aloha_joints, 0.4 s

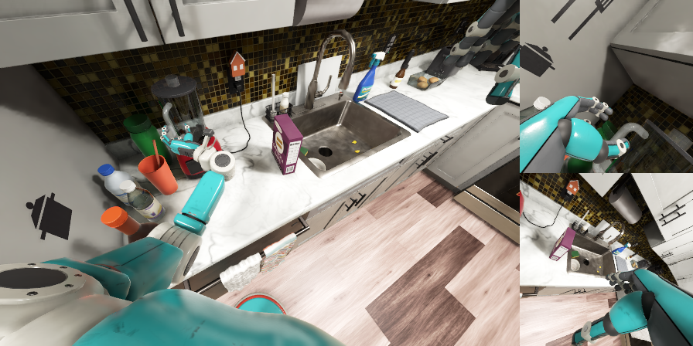R joints 117 40 -61 108 -92 113 -114, 299 -106 501, 0 0 -100, 100 0 0, 63, tips 10 -8 81, 14 69 82, 3 70 83, -8 70 80, -19 69 68. L joints 22 12 -6 79 93 80 -2, 384 335 290, 74 64 21, 66 -75 -6, 33, tips 10 -10 82, 15 -52 82, 4 -53 83, -7 -26 44, -14 -26 39. Torso joints 556. Camera 95 22 561, 60 18 -78, 29 -96 0
[0.388, 0.209, -0.106, 1.371, 1.617, 1.405, -0.032, 0.52, 0.010, -0.010, 0.082, 0.015, -0.052, 0.082, 0.004, -0.053, 0.083, -0.007, -0.026, 0.044, -0.014, -0.026, 0.039, 2.047, 0.702, -1.070, 1.891, -1.598, 1.971, -1.995, 1.00, 0.010, -0.008, 0.081, 0.014, 0.069, 0.082, 0.003, 0.070, 0.083, -0.008, 0.070, 0.080, -0.019, 0.069, 0.068, 0.556]

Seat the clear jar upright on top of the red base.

done
